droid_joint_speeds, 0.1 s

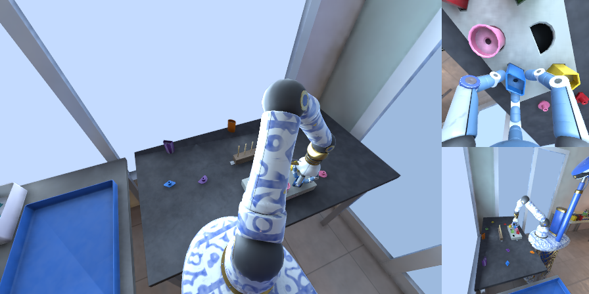R joints 36 45 -39 110 42 41 -35, 237 -398 78, -1 1 -100, 42 -91 -1, 37, tips 0 -26 146, 24 14 146, -22 13 145. Torso joints 581. Base. Camera 10 115 803, 59 -30 -75, -45 -89 0

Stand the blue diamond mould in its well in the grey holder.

[-0.22, -0.25, -0.25, 0.02, -0.15, 0.23, 0.10, 0.68, 0.000, -0.022, -0.002, 0.011, 0.007, -0.001, -0.020, 0.009, 0.003, -0.005, 0.000, 0.000, 0.00]
